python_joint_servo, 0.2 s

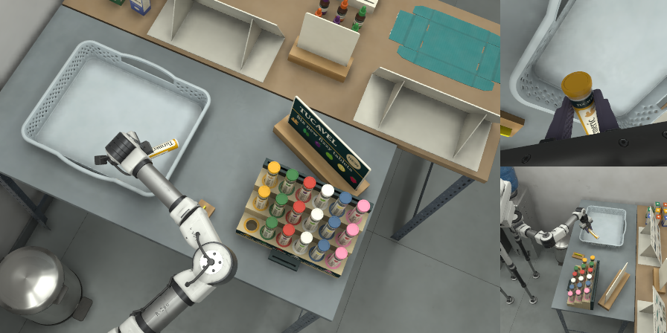R joints 45 104 -90 102 -93 79 -70, 811 48 987, 31 -4 -95, 75 62 22, 28. Torso joints 646. Base. Camera 244 -262 2494, 37 1 -93, 19 -98 7
arm.servo_j([0.787, 1.809, -1.578, 1.774, -1.631, 1.377, -1.222])
arm.gripper.move(0.028)
torso.move(0.646)
base.move(0.000, 0.000, 0.000)

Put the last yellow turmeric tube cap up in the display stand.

arm.servo_j([0.837, 1.821, -1.549, 1.799, -1.615, 1.383, -1.068])
arm.gripper.move(0.000)
